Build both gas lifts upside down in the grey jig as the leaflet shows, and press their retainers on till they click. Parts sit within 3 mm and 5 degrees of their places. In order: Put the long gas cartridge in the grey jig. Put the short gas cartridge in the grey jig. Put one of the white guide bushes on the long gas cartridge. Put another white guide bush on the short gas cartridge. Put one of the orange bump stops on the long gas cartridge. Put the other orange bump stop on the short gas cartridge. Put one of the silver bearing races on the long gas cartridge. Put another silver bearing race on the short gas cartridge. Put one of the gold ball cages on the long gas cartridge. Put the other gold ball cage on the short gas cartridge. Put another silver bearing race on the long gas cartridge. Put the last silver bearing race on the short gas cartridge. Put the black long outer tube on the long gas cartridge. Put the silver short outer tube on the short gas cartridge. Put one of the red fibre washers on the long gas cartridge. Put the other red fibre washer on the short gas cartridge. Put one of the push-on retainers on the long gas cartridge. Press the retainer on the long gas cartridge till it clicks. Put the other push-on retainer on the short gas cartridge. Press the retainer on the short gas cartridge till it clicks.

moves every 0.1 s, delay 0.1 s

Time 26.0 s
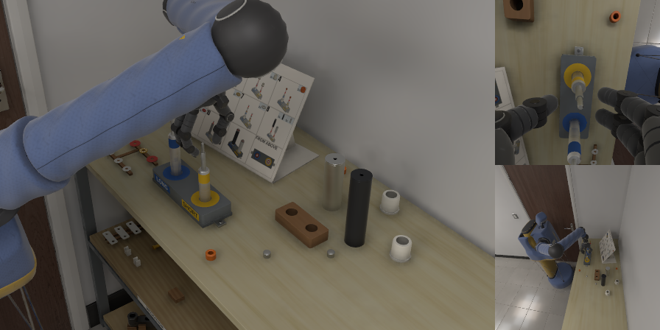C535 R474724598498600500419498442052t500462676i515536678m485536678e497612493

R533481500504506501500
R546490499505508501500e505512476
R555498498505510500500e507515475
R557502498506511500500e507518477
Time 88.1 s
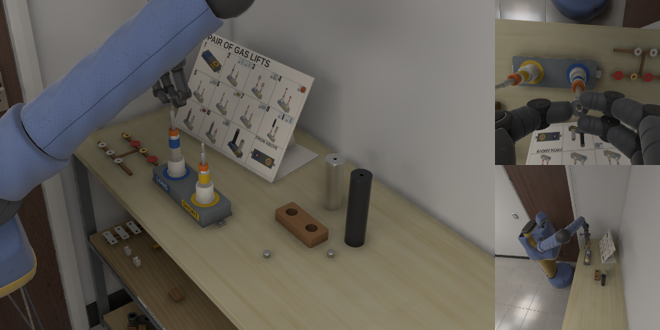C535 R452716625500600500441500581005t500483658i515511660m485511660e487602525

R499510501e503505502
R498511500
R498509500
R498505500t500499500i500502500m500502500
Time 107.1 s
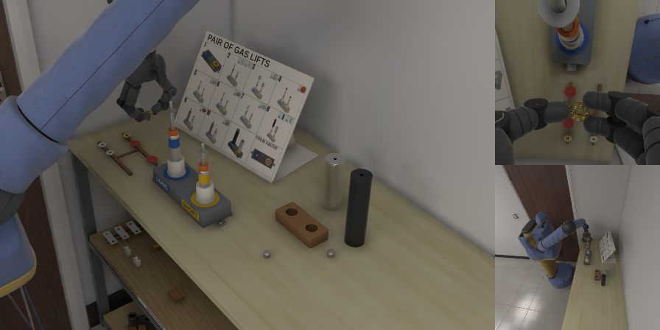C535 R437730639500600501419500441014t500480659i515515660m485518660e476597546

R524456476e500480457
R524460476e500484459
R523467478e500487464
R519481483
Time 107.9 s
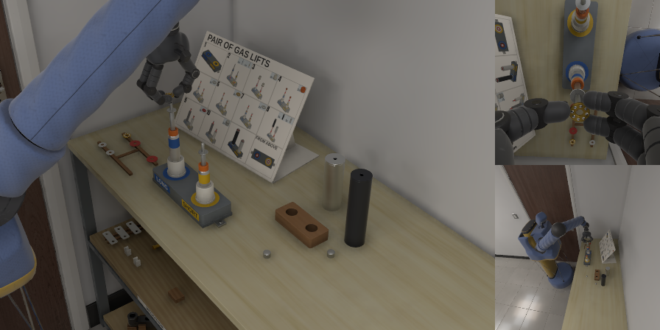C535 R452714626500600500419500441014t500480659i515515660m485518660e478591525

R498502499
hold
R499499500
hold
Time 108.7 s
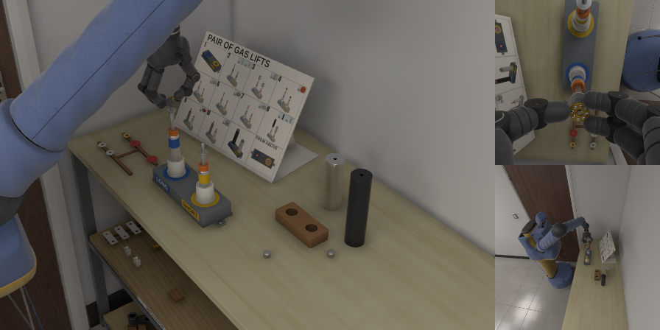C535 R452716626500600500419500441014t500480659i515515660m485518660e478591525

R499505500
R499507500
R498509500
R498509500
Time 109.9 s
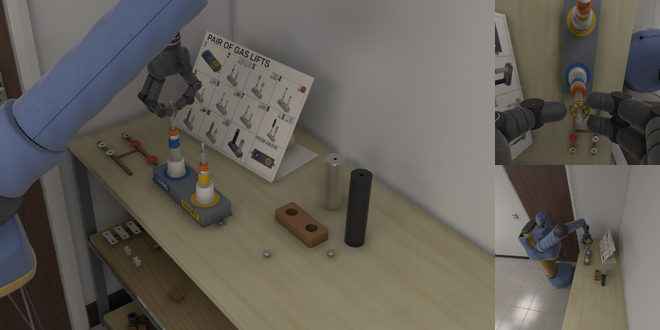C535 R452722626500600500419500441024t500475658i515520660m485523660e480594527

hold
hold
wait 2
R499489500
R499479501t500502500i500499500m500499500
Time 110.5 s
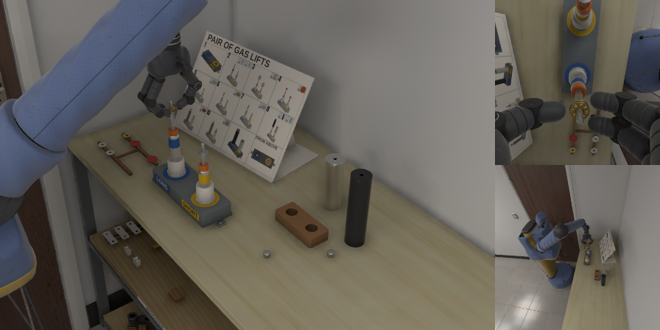C535 R452722626500600500419500441026t500475659i515523660m485524660e479593527

R497475502i500498500m500498500
R494480504
R489491510i500499500
R484502518e495501520
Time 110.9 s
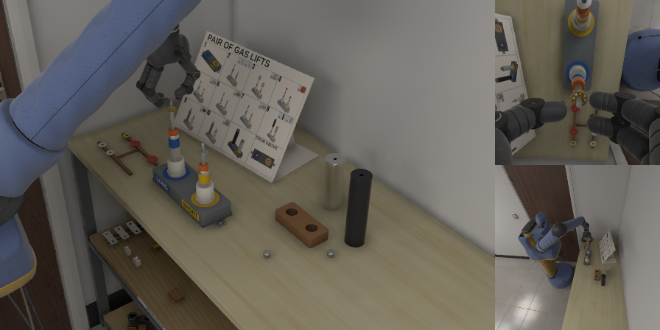C535 R451713627500600500419500441022t500477659i515522660m485522660e477590527

R478515525e495506533
R474525530e496512541
R472531532e497517545
R472533533e497520547
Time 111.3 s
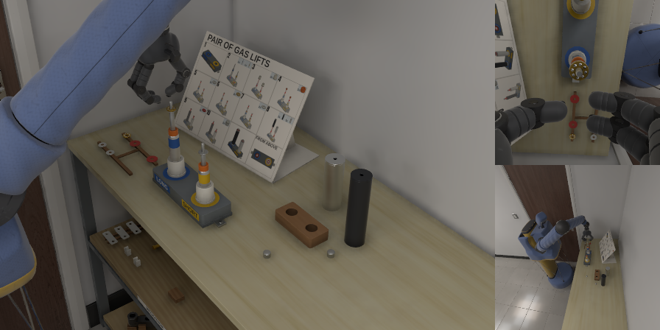C535 R442721638500600499419500441022t500477659i515522660m485522660e474594543

R473533532e496522546
R473534533e495523546
R473534533e493524545
R474533533e491525544
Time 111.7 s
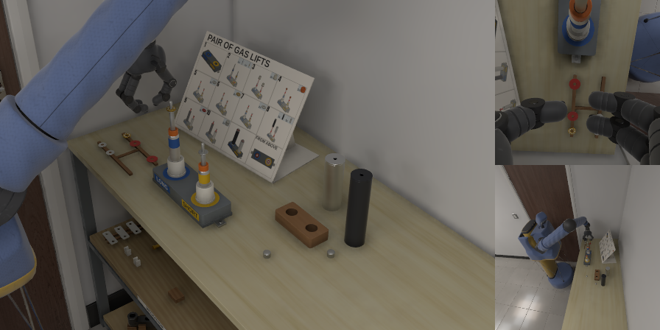C535 R431735652500600499419499441022t500477659i515522660m485522660e470603563

R474534533e490527543
R474534534e488528543
R475534534e486528542
R476535533e485529541
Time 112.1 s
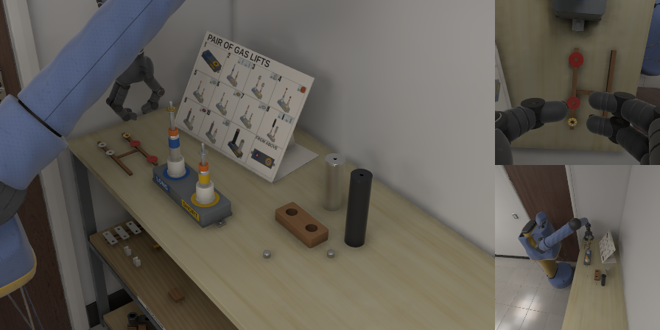C535 R421750666500600499419499441022t500477659i515522660m485522660e464613582

R477535533e484530539
R479533531e484530536
R483530526e486527530
R488524520
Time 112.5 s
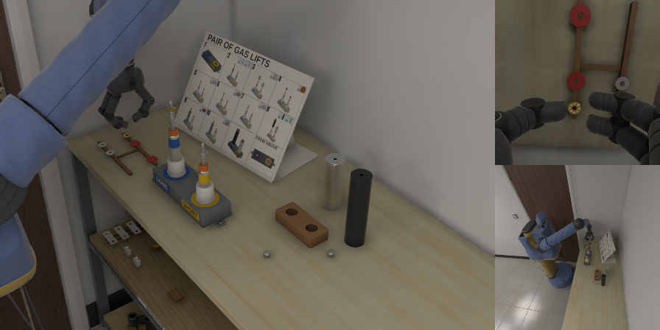C535 R412764680500600499419499441022t500477659i515522660m485522660e457625597

R493519511
R497514504
R499508500
hold
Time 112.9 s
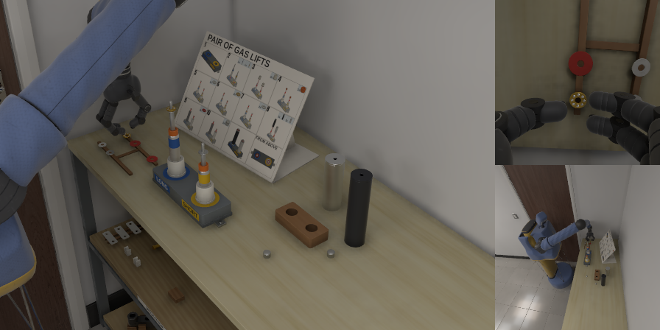C535 R410772684500600499419500441022t500477659i515522660m485522660e455630601

R500499499
hold
hold
hold
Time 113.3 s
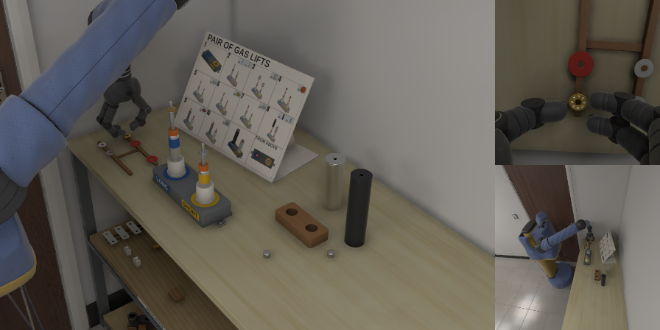C535 R410773684500600500419500441022t500477659i515522660m485522660e456630601

hold
R500499499
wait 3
R500507500
R500513500
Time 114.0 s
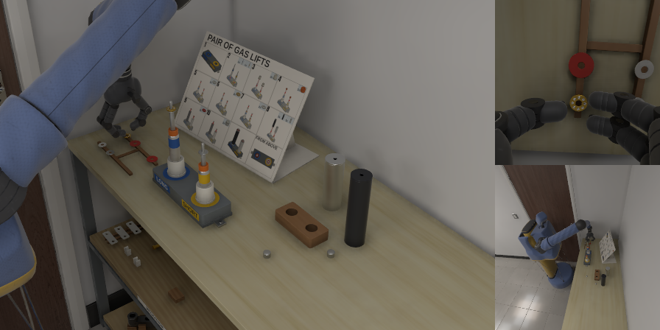C535 R410773684500600500419500441022t500477659i515522660m485522660e456631601

R500515500
R500510500
R499504500
R499500500
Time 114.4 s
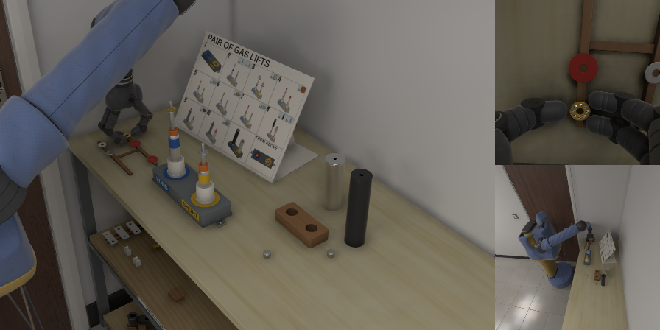C535 R411779684500600500419500441022t500477659i515522660m485522660e456634603

hold
Rt500505500i500495500m500495500
hold
Ri500495500m500495500
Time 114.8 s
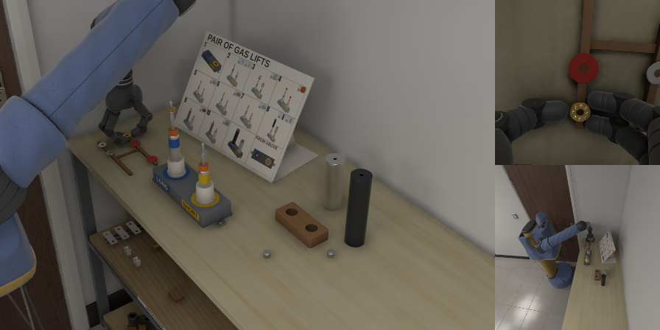C535 R411779684500600500419500441016t500480659i515518660m485519661e456634603

Rt500499500i500495500m500500499
Rt500500499i500499499m500498499
Rt500501498
hold
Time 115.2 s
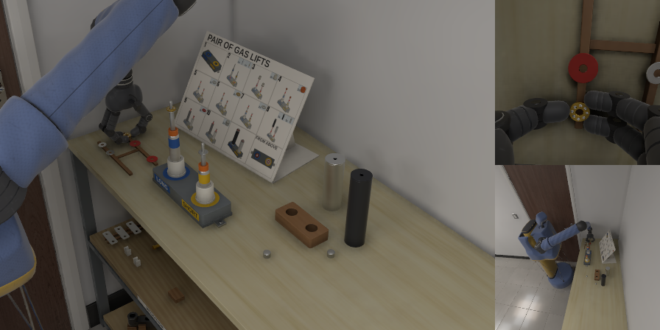C535 R411778684500600500419500441015t500480659i515517660m485518660e456634603

hold
R499492500
R500485499e499491496
R502477495t500501500i500498500m500498499e501484491
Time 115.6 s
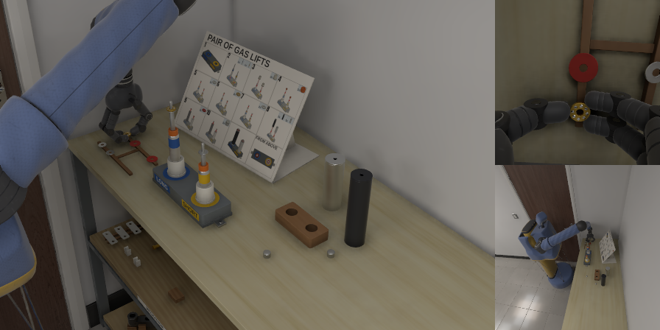C535 R411776684500600500419500441015t500480658i515517660m485518660e456632602

R503471490e504481486
R505461484e507475479
R508454480e509469472
R509450475e511467467
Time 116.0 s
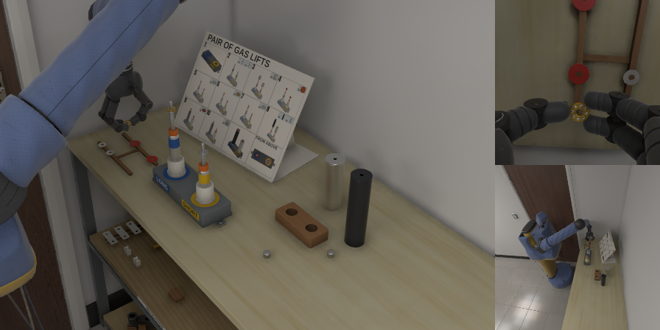C535 R413761678500600501419501441014t500480658i515516660m485518660e459621593

R510451470e512468464
R511454466e513469461
R513457464e514471459
R515460462e515474457
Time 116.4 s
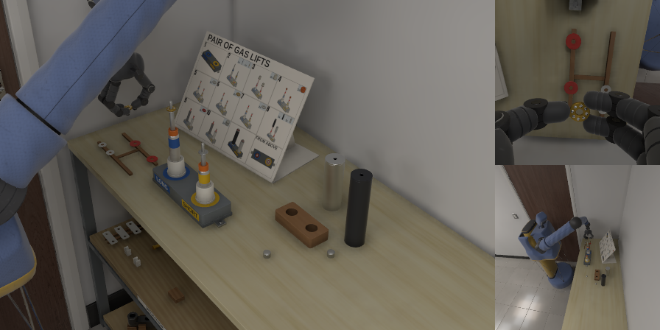C535 R418742664500600501419501441014t500480658i515516660m485518660e464607576

R515462460e514476455
R517465459e514478453
R519467458e514480451
R522468457e513482450
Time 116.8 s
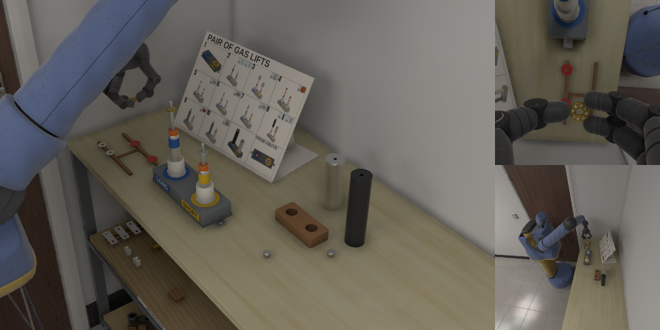C535 R426727647500600501419501441014t500480658i515516660m485518660e470597555

R524470458e512484448
R526472458e512487447
R528474458e511490447
R530476458e510492447
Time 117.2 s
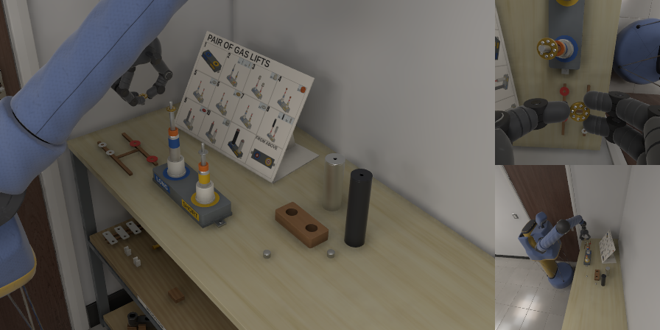C535 R437715629500600501419500441014t500480658i515516660m485518660e475590532

R532479459e509494447
R535483459e509498448
R537488459e509501450
R539498461e511507454
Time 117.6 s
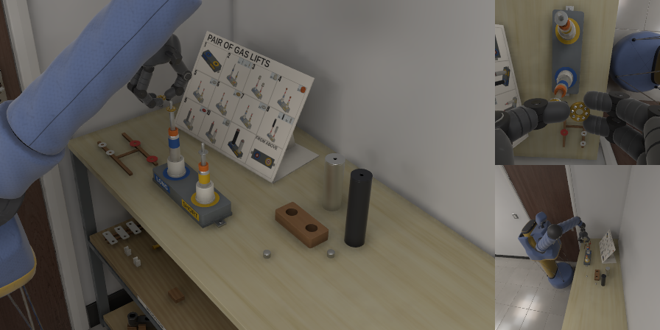C535 R451708612499600501419500441014t500480658i515516660m485518660e479589509

R540508464e513512461
R538523472e517518473
R533533480e518521485
R525535488
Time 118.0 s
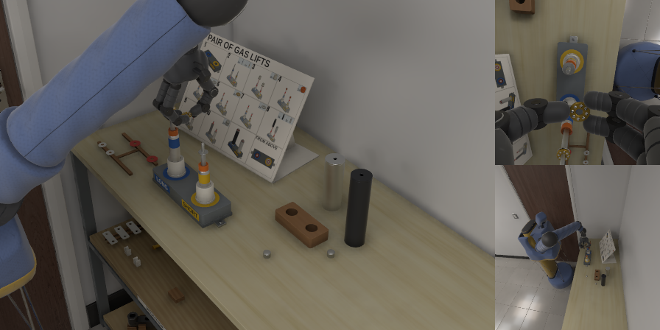C535 R467717599499600500419499441014t500480658i515516660m485518660e485596496

R516529493
R508521496
R503514497
R500506499
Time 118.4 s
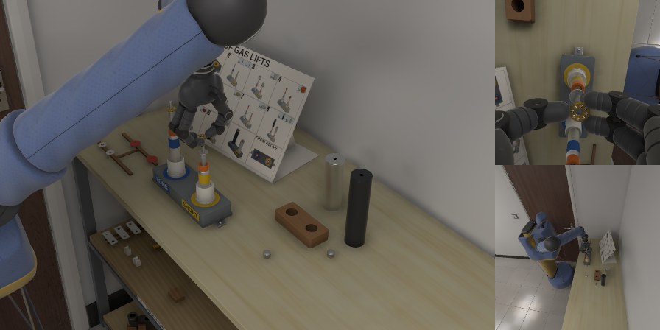C535 R473727597499600500419499441014t500480658i515516660m485518660e490601496

hold
hold
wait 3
R498499501
hold
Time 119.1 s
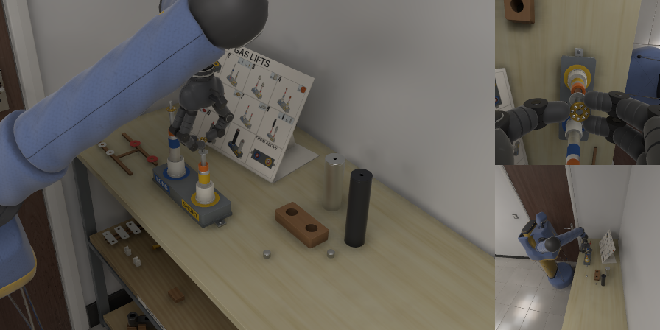C535 R473728597500600500419500441014t500480658i515516660m485518660e490602497

hold
hold
R499500501
R499502501
R499505501
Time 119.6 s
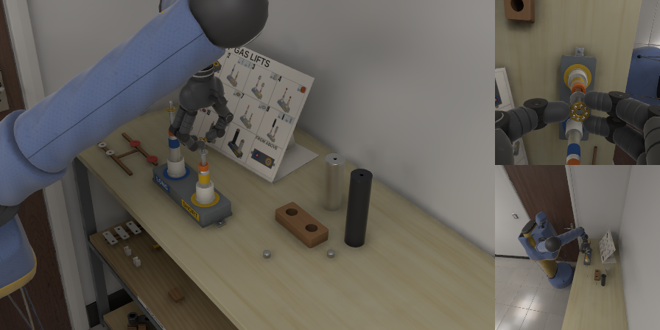C535 R473728597500600500419500441014t500480658i515516660m485518660e490602497

R499506500
R499507500e503504501
R498508500e503504502
R498509500e504506503
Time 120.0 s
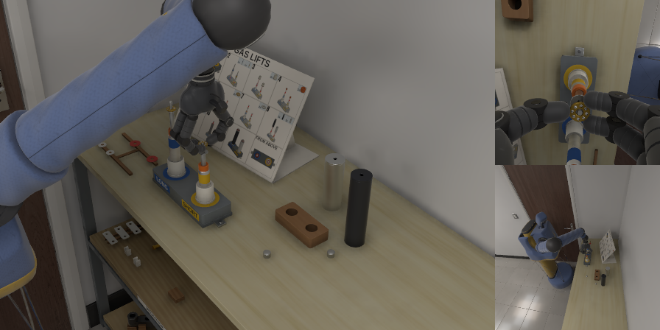C535 R473732597500600500419500441014t500480658i515516660m485518660e491603499

R499509500t500501500i500499499e505507502
R499506500m500499500
Rt500499500i500501500m500501500
Rt500498500i500503501m500502500
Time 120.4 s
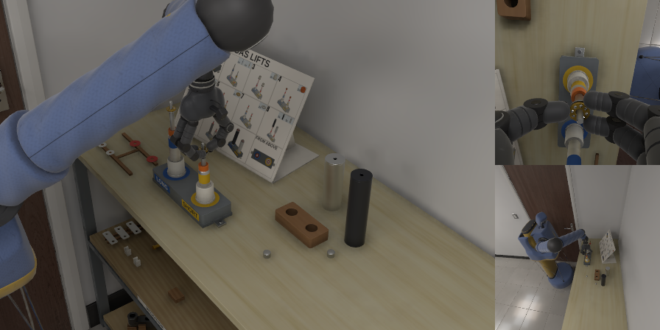C535 R473735597500600500419500441015t500480659i515516660m485518660e492605500

Rt500496500i500504501m500504500
Rt500495500i500505500m500505500
Rt500497500i500505500
Ri500504500
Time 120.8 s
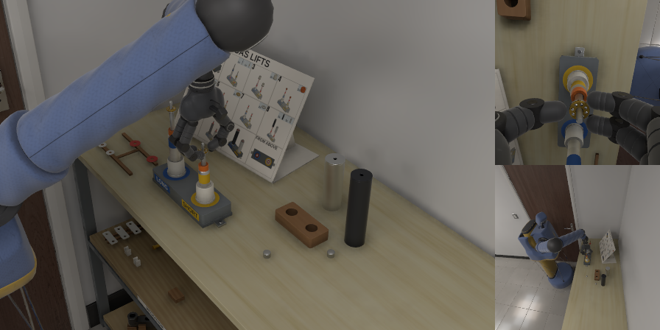C535 R473735597500600500419500441024t500475659i515521660m485523660e492605499

hold
hold
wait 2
R498487500
R498477501t500502500i500499500m500499500
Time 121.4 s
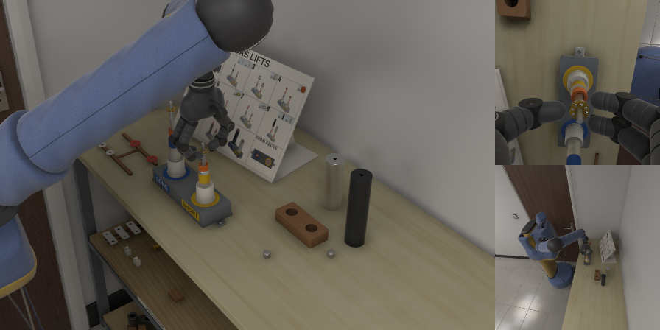C535 R473734597500600500419500441026t500475659i515523660m485524660e492604499

R497474502500501500500t500504499i500497499m500497499
R495479504500502500500t500503500i500497500m500497500
R488481510500505500500t500504499i500497499m500497499e492490507
R479484516499509500500t500500501i500499500m500499500
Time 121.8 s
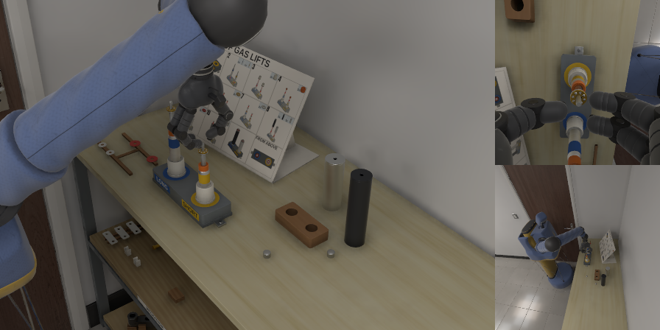C535 R472725599500600500418500443021t500478658i515521660m485521660e488600498

R465493520499513500500t500502499i500498499m500498499
R455504520500516500500t500499500i500500501m500500501e498500531
R451512517500518500500t500499500e499503533
R452514514500520500500i500501500m500501500e500505533
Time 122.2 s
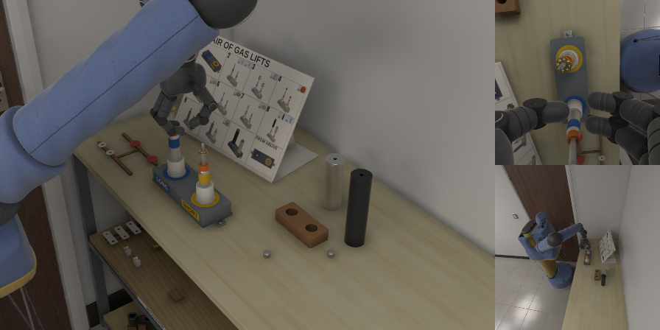C535 R457724607500600500408500460019t500479658i515520660m485520660e486597511

R455516512500520501500e501508532
R457517511500519501500e501508532
R460517512500519501500e500510534
R462517514500520500500e500511535
